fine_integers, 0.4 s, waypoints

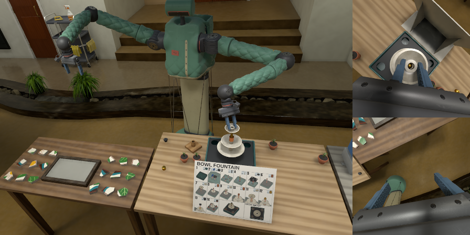R 700 -577 542, 0 0 -100, 0 -100 0, 110. L 723 530 322, 38 32 -87, 64 -77 0, 29. Base. Camera 1815 702 1263, -71 -34 -62, -37 92 -9
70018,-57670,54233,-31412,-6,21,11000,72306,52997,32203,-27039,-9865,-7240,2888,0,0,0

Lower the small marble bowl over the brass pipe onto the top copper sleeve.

69974,-57665,54254,-31419,-11,-4,11000,72329,53146,31232,-27035,-9861,-7239,1902,-2,-37,-1
